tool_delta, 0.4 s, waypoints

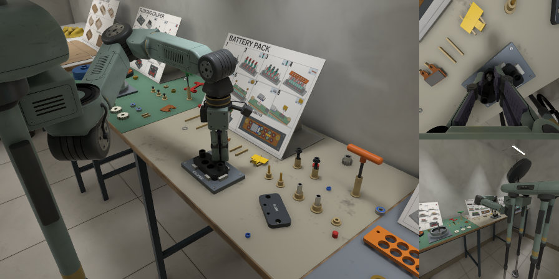R 3 517 785, 0 100 0, -9 0 -100, 19. Base. Camera 572, -3 52 86, 100 5 0

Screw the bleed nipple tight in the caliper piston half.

R499500499500500391500 B500500500
